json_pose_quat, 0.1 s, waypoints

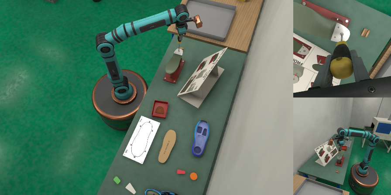R 538 256 323, 1 1 -100, -48 88 0, 31. Base. Camera 750 -811 1588, -21 38 -90, 95 31 -9
{"arm": {"position": [0.538, 0.256, 0.323], "rotation": [0.006, -0.247, 0.969, 0.002], "gripper": 0.031}, "base": [0.000, 0.000, 0.000]}

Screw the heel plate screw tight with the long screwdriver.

{"arm": {"position": [0.538, 0.255, 0.323], "rotation": [0.005, -0.508, 0.861, 0.005], "gripper": 0.022}}
